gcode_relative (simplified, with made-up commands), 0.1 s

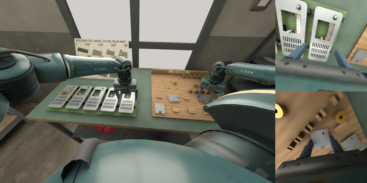R 268 -591 28, -14 8 -99, -87 -49 8, 55. L 447 -129 71, 0 -1 -100, -50 -86 0, 94. Base. Head -25 46. Camera 102 -34 483, 63 -30 -72, -43 -90 0

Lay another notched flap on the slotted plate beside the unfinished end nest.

T1 G91 G1 X-0.4 Y-0.8 Z12.9 A0.0 B0.0 C0.0 S49.4
T2 G91 G1 X-3.9 Y12.9 Z4.0 A0.0 B-0.1 C1.0 S94.3
